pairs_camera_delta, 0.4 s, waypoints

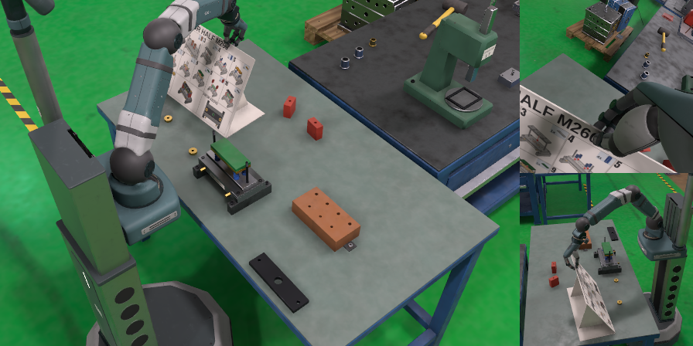R -105 -445 2008, -33 63 71, 74 -29 60, 0, tips 15 40 124, 24 55 125, 7 54 125. Base. Camera 1411, -1 -69 -72

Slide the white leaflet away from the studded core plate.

position x=-25 y=-19 z=+20 rotation rx=+1.2 ry=-0.7 rz=+1.2 thumb thumb_x=+1 thumb_y=+9 thumb_z=-3 index index_x=-1 index_y=-3 index_z=-1 middle middle_x=-1 middle_y=-7 middle_z=-3 | base forward=+0 left=+0 turn_left=+0.0
